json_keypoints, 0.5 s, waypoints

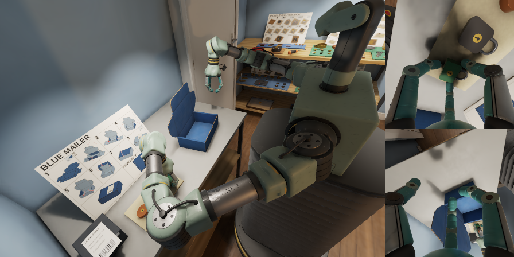R 553 -224 169, 6 18 -98, -65 76 10, 55, tips 0 -70 147, 28 12 145, 1 5 142. L 488 328 25, 0 0 -100, 47 88 0, 50, tips 0 34 147, 25 -14 147, -32 -19 147. Base. Camera 94 581 677, 48 -59 -65, -84 -53 -13
{"right": {"points": [546.5, -246.1, 287.1, 577.2, -252.5, 165.4, 529.0, -196.0, 173.1], "thumb": [0.0, -69.6, 146.9], "index": [28.5, 12.1, 145.5], "middle": [1.4, 5.4, 142.5]}, "left": {"points": [488.6, 328.1, 145.0, 504.9, 359.3, 25.1, 471.6, 297.4, 25.0], "thumb": [0.0, 33.9, 146.9], "index": [24.6, -14.0, 146.6], "middle": [-32.2, -18.8, 146.6]}, "base": [0.0, 0.0, 0.000]}

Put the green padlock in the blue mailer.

{"right": {"points": [546.6, -246.1, 287.0, 577.2, -252.4, 165.3, 529.2, -196.1, 173.1], "thumb": [0.0, -69.2, 147.2], "index": [28.8, 11.9, 145.6], "middle": [1.6, 5.3, 142.3]}, "left": {"points": [488.7, 328.1, 144.9, 503.7, 356.8, 24.9, 472.9, 299.8, 24.9], "thumb": [0.0, 34.1, 146.8], "index": [17.3, -9.4, 146.6], "middle": [-32.3, -18.5, 146.5]}, "base": [0.1, 0.0, 0.000]}
